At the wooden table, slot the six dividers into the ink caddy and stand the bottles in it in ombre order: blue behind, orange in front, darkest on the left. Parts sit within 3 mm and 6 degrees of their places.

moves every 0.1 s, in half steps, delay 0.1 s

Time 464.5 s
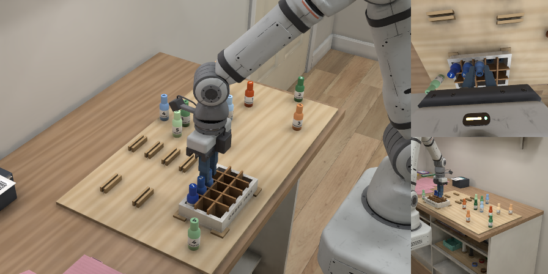C535 R512705502500600500552500586021e583586499

R500468500
R497448510
R491438525502500502500
R480448552502500504515
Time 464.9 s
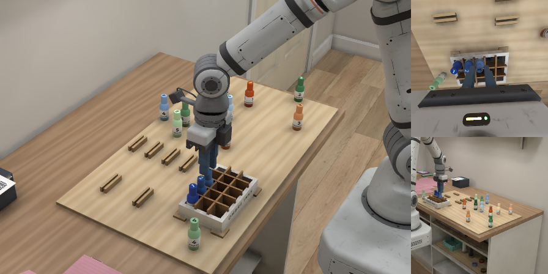C535 R511697503499600500552500586021e588584500

R473472580502500504500
R465492597504502504500
R463500605504502504500
R463500605504500504500
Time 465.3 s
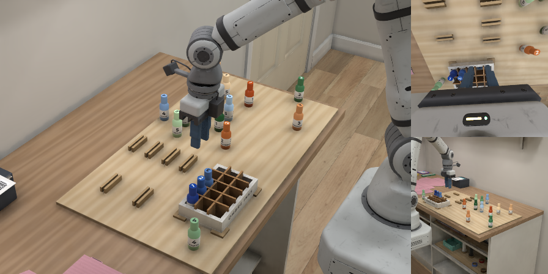C535 R504691524496600502552500585036e585586506

R462502607504500504500
R463502605504500504500
R463500605506500505500
R464500607505500507500
